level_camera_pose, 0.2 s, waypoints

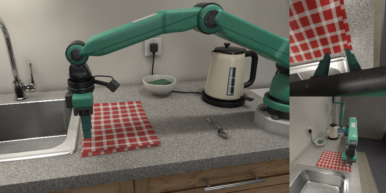R -165 339 572, 1 100 0, 20 0 -98, 40. Camera 400, 0 38 92, 100 1 0
R459585393501600500520500402040

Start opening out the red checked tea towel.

R458585392501600500519500402040
